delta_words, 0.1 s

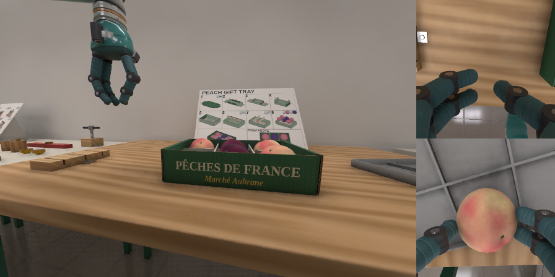R 517 47 211, -1 100 0, 20 1 98, 56, tips 0 -36 145, 12 37 147, -12 37 147. L -208 -55 326, 0 100 1, 98 0 -21, 15, tips 0 17 146, 12 -16 147, -12 -15 147. Base. Camera 116, 0 12 99, 100 0 0

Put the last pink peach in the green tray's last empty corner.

R left 1 up 30 close 15t500510498i500491499m500492499 L right 0 open 1t500500500i500500500m500500500 B500500500
